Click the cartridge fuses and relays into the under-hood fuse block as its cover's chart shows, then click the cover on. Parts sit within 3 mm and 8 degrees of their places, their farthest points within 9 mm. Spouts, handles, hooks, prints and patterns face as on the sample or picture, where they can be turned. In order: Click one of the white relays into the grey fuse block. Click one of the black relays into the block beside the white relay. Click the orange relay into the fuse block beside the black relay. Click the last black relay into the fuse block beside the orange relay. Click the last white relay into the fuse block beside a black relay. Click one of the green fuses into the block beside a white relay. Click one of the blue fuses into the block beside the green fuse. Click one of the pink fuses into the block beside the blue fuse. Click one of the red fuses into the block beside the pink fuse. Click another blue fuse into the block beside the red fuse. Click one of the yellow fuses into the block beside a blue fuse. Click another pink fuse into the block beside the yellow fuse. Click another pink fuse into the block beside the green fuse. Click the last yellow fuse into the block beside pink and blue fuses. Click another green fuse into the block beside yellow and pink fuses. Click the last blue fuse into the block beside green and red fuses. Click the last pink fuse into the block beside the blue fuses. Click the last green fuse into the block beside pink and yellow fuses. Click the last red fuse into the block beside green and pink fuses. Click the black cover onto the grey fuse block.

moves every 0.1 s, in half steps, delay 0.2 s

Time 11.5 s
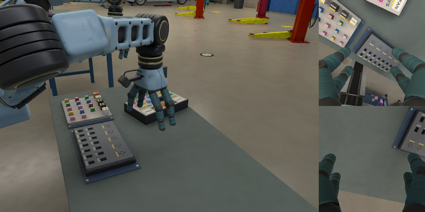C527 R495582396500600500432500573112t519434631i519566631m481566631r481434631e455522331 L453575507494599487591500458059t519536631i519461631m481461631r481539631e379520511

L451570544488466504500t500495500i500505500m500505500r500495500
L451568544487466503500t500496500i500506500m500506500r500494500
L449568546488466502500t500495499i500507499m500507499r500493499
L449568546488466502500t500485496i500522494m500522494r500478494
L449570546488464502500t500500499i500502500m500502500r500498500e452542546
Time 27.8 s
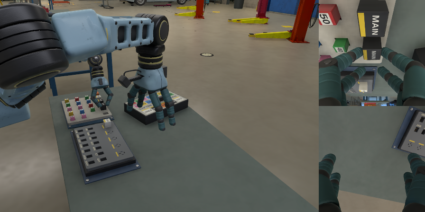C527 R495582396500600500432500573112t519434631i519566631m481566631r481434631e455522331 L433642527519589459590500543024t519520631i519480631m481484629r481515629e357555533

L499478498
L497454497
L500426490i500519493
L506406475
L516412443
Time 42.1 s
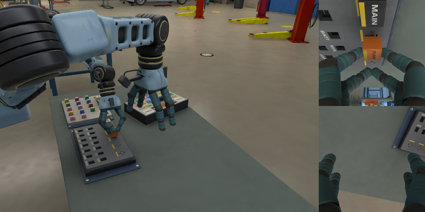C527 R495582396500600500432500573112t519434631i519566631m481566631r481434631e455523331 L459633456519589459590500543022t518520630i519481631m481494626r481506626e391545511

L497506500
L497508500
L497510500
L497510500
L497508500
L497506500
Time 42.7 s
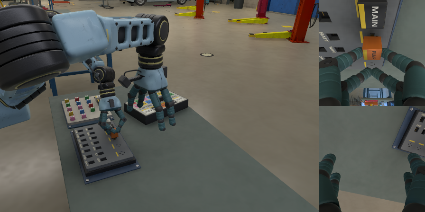C527 R496582396500600500432500573112t519434631i519566631m481566631r481434631e455523331 L459635456519589459590500543022t518520630i519481631m481494626r481506626e391545511

hold
hold
L497506500t500486495i500524490m500510496r500490496
L499510498t501475489i500538478m500523485r500477485
L500518500t501467482i500547465m500532474r500468474
L500524500i500547464m500532473r500468473
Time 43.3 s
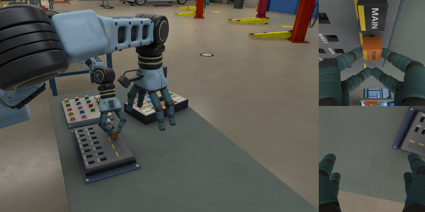C527 R495582396500600500432500573112t519434631i519566631m481566631r481434631e455523331 L459636456520589459590500543022t518519630i519481631m481494627r481506627e392546511

L500528500t500467481i500548463m500532472r500468472
L500532500i500548464r500468473
L500532500m500532473
L500524500
L499510498
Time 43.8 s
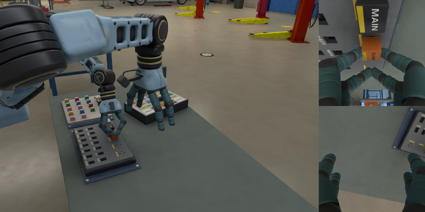C527 R495582396500600500432500573112t519434631i519566631m481566631r481434631e455523331 L459638456519589460590500543020t519518629i519481630m481495626r481505626e392548510

L498500501
L498498501
hold
hold
hold
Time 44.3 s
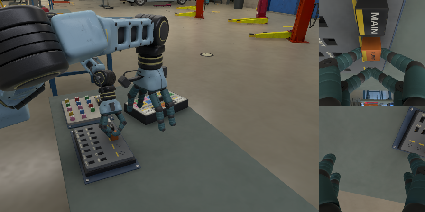C527 R496582396500600500432500573112t519434631i519566631m481566631r481434631e455523331 L459638456519590460590501543020t519518629i519481631m481495626r481505626e392548510

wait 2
Lt500482493i500529487m500518489r500482489
Lt499500500i500501500m500501500r500501500
Lt500502500i500498500m500498500r500502500
Lt500504500i500496500m500496500r500504500
L497500500t500507500i500495499m500488501r500511501
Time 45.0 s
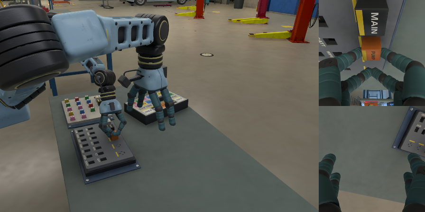C527 R495582396500600500432500573112t519434631i519566631m481566631r481434631e455523331 L459638456519589459590500543023t518519630i519479631m481494627r481506627e392548511

Lt500508501i500494500m500485503r500514503
Lt500503501i500497500m500486503r500514503
Li500499500m500490503r500510503
Lt500499501m500494502r500506502
Lm500496501r500504501
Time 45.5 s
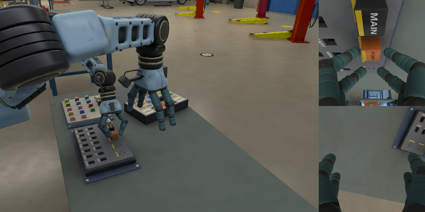C527 R496582396500600500432500573112t519434631i519566631m481566631r481434631e455523331 L459638456519589459590500543037t518526630i519473631m481479629r481521629e392548511

hold
L496498498e503494495
L494488499
L496468501
L489456519
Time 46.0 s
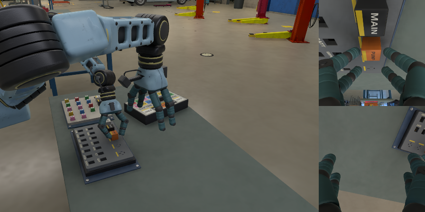C527 R496582396500600500432500573112t519434631i519566631m481566631r481434631e455523331 L459638456519589459590500543036t518526631i519473631m481475631r481525631e392547510

L479454550
L465462584
L456478612
L452490626
L449498631
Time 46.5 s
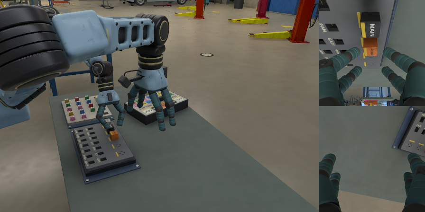C527 R496582396500600500432500573112t519434631i519566631m481566631r481434631e455523331 L455630467520589459590499543036t518526631i519473631m481474631r481526631e384542518

L447502632
L447504632
L447504632
L448504634
L447504635
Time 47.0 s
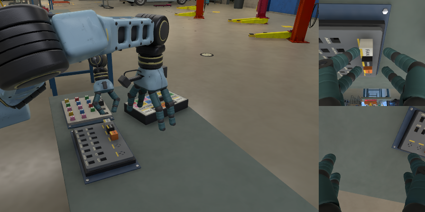C527 R496582396500600500432500573112t519434631i519566631m481566631r481434631e455523331 L445630493520589459590500543036t518526631i519473631m481474631r481526631e367545529

L447504635
L449506631e451516516
L451508624e463518512
L456512612e478518508
L461518598
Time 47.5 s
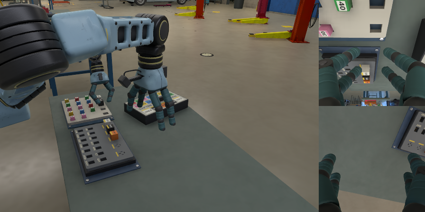C527 R495582396500600500432500573112t519434631i519566631m481566631r481434631e455522331 L434631520520589459590500543036t518526631i519473631m481474631r481526631e355549534

L467522580
L474524564
L481520543
L489514524
hold
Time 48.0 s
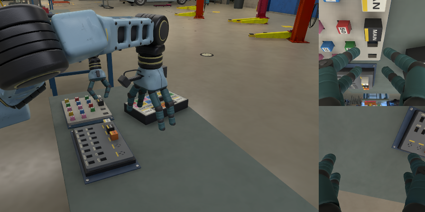C527 R495582396500600500432500573112t519434631i519566631m481566631r481434631e455523331 L428635536520589459590500543036t518526631i519473631m481474631r481526631e352553534

hold
hold
hold
L499508498
L498516501
L498522501
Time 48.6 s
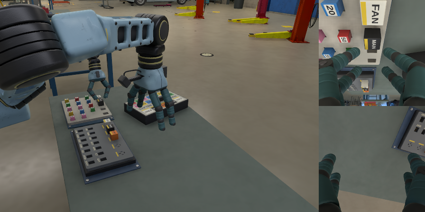C527 R495582396500600500432500573112t519434631i519566631m481566631r481434631e455523331 L428637538520589459590500543036t518526631i519473631m481474631r481526631e353554534

L498522501
L497520500
L499518498
hold
hold
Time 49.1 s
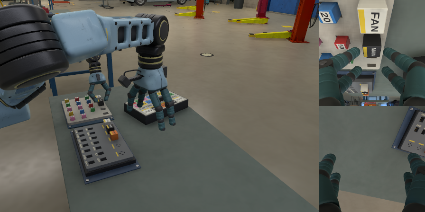C527 R495582396500600500432500573112t519434631i519566631m481566631r481434631e455523331 L428641538519589459590500543036t518526631i519473631m481474631r481526631e354556534

hold
hold
Lt500494499i500504500m500504500r500496500
Lt500494499
Lt500495500i500504500m500504500r500496500
Lt500496500i500504500m500504500r500496500
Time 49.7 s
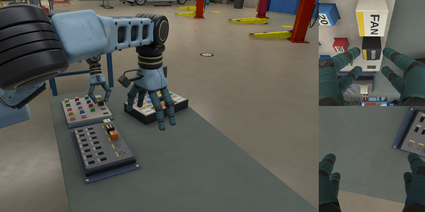C527 R495582396500600500432500573112t519434631i519566631m481566631r481434631e455523331 L428642538519589459590500543030t518522631i519476631m481477631r481523631e354557534

Li500504500m500504500r500496500
Lt501500500i500500501m500501500r500499500
Lt500496498i500507498m500505498r500495498
Lt500492497i500514495m500511496r500489496
L497496500t500488496i500518493m500516494r500484494
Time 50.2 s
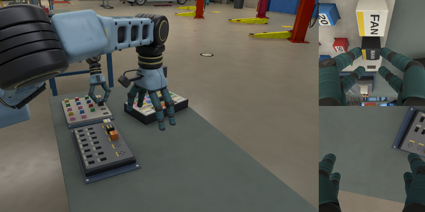C527 R495582396500600500432500573112t519434631i519566631m481566631r481434631e455523331 L428642538520589459590500543026t519519631i519478631m481481630r481519630e354557534

L497480500
L499458498t500488496i500518494
L499430493m500504499r500496499
L503412482
L514412453
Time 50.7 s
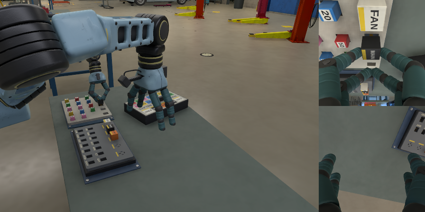C527 R495582396500600500432500573112t519434631i519566631m481566631r481434631e455523331 L428636538520589459590500543022t519518630i519479631m481494626r481507626e353554534

L527426422e502454496
L537452396e517458492
L543474381
L545488371
L545496371
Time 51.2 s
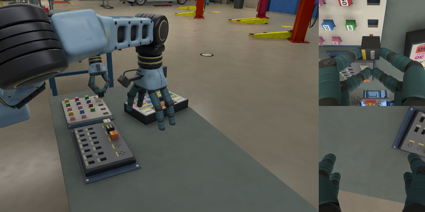C527 R495582396500600500432500573112t519434631i519566631m481566631r481434631e455523331 L433624525520589460590500543022t519518630i519479631m481494627r481507627e351547534

L544498370
L544498370
L544498370
L547498370
L547498370e579480455
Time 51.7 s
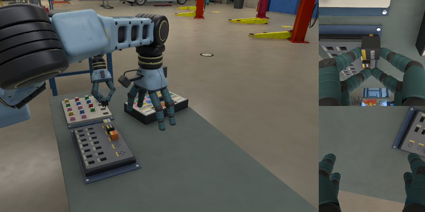C527 R495582396500600500432500573112t519434631i519566631m481566631r481434631e455522331 L444623497519590460590500543022t519518630i519479631m481494627r481507627e364542530

L545498371e582486449
L544500370e580486443
L544498370
L545498371
L545500374
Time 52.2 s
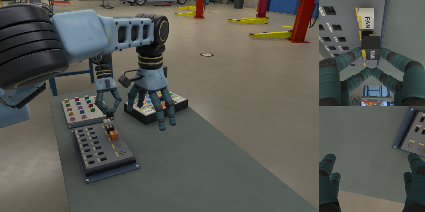C527 R496582396500600500432500573112t519434631i519566631m481566631r481434631e455522331 L454623471519589460590500543022t519518630i519479631m481494627r481507627e381539520

L541508382
L537518396
L527532419
L519542441
L511546466
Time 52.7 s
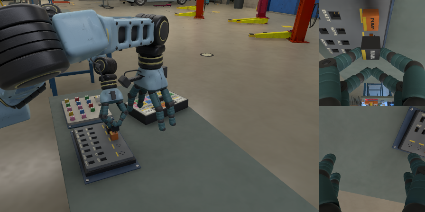C527 R496582396500600500432500573112t519434631i519566631m481566631r481434631e455522331 L462625450519589460590500543022t519518630i519479631m481494627r481507627e392539508

L505544483
L501530494t500489497i501519493
hold
L497504500
hold
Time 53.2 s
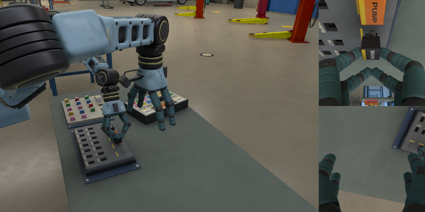C527 R496582396500600500432500573112t519434631i519566631m481566631r481434631e455522331 L465633444519589459590500543022t519518630i519479631m481494627r481507627e398545502

hold
Li501518494m500503499r500497499
L497500500
L498502501502502499500t500490497i501517494m500502499r500498499
L498506501t500491497i501517494r500499499
L497508500i501516495m500501500
L497510500t500492497i501515495m500500499r500499500
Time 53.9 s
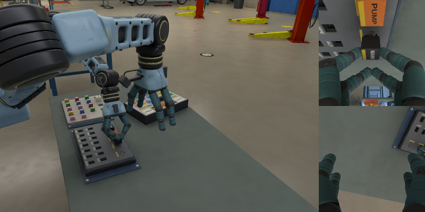C527 R496582396500600500432500573112t519434631i519566631m481566631r481434631e455522331 L465634444519589460591499542023t519518631i519479631m481493627r481507627e398546502

L497510500i501516495
L497508503t500491497i501516494m500501499
Lt500490497i501518494m500503499r500497499
Li501519493m500504499r500496498
Lt500489496i501519493
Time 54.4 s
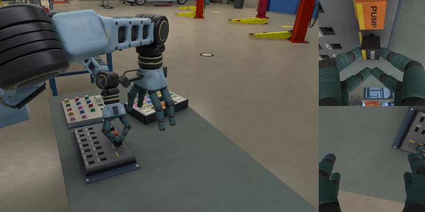C527 R495582396500600500432500573112t519434631i519566631m481566631r481434631e455522331 L465636444520589460591499542022t519518631i519479631m481493626r481507627e398547501

L497502500i501519493
Li501519493
Lt500486495i501524490m500509496r500492496
L498506501t500476488i501538478m500522485r500478485
L500510500t500468481i501547465m500532474r500469474
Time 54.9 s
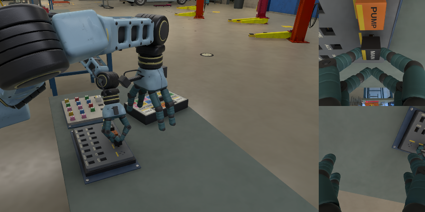C527 R495582396500600500432500573112t519434631i519566631m481566631r481434631e455522331 L465636444519589460591499542022t519518630i519479631m481493627r481506627e398547501

L500516500t500468481i501547465r500469474
L500522500t500467481i501548464m500531474r500468474
L500528500t500468482i501548464
L500532500i501548464
Lt500467481i500548465
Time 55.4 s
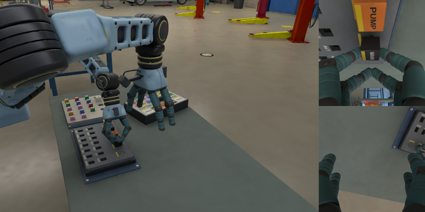C527 R495582396500600500432500573112t519434631i519566631m481566631r481434631e455522331 L465637444520589460591499542020t518516629i519479630m481496626r481505626e399548501

hold
L500510500
L498500501
L498498501
L498498501
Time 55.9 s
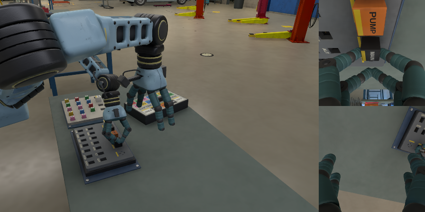C527 R495582396500600500432500573112t519434631i519566631m481566631r481434631e455523331 L465638444519590460591500542020t518516630i519480630m481496626r481505626e399549501

hold
hold
hold
hold
Lt500482492i500529487m500518489r500482489
L497500500t499500500i500501500m500499500r500499500
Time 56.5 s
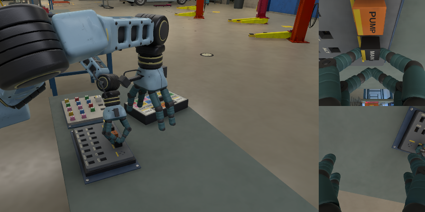C527 R495582396500600500432500573112t519434631i519566631m481566631r481434631e455522331 L465638444519589460591500542021t518516630i519479630m481495626r481505626e399549501

Lt500502500i500498500m500498500r500502500
Lt500504500i500496500m500496500r500504500
Lt500507500i500494500m500489502r500512502
Lt500509501i500493500m500486503r500514503
Lt500505501i500497500m500486504r500514504
Li500501500m500490503r500510503
Lm500493502r500507502
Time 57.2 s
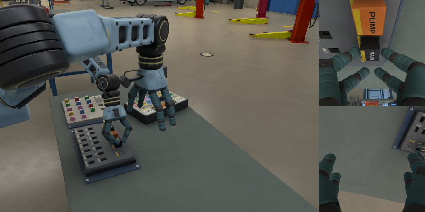C527 R496582396500600500432500573112t519434631i519566631m481566631r481434631e455522331 L465638444519589460591499542037t518525630i519472631m481483628r481517629e399548501

L494498499
hold
L494498499
L494488499m500499500
L496468501
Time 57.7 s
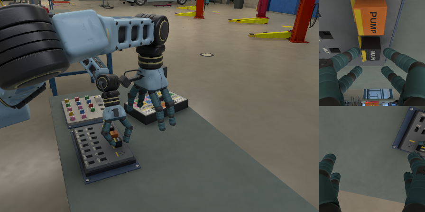C527 R496582396500600500432500573112t519434631i519566631m481566631r481434631e455522331 L465638444519589460591499542036t518526631i519473631m481475631r481525631e399548501

L488454520
L476452553
L464462586
L455476613
L450490627
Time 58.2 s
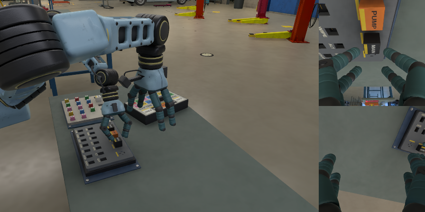C527 R496582396500600500432500573112t519434631i519566631m481566631r481434631e455522331 L463632447520590460591499542036t518526631i519473631m481474631r481525631e396544504

L445498633
L444502635
L444504635
L444504635
L444504637
